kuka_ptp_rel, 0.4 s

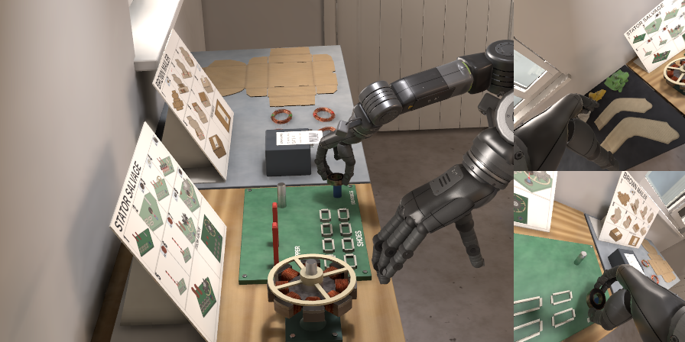R joints 133 68 -122 96 -115 73 -105, 569 -480 87, 0 0 -100, 72 -70 0, 35, tips 15 23 124, 24 73 125, 6 73 125, -10 43 56, -22 42 51. L joints 135 51 -75 91 -93 101 -141, 527 281 360, -1 0 -100, -100 0 1, 96, tips 15 12 123, 21 -106 124, 4 -106 125, -13 -107 122, -28 -104 102. Torso joints 142. Base. Camera 723 1145 939, 1 -89 -45, -100 1 -5

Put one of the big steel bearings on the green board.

R: PTP_REL {A1 -1.84, A2 2.13, A3 -0.03, A4 -3.43, A5 -1.06, A6 -2.44, A7 -2.36}
R: GRIP(20.4)
